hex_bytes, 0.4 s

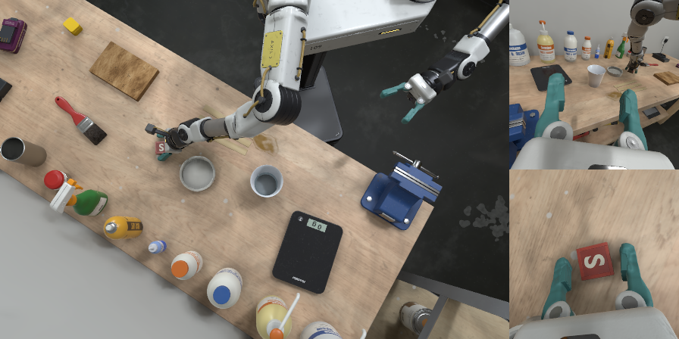R -308 1078 261, -66 75 -6, -8 0 100, 63. L 360 826 306, -83 7 -55, -54 11 84, 72. Camera 1096, 0 99 17, 100 0 0

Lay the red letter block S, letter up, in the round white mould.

80080080080080080096B800800800800800800000
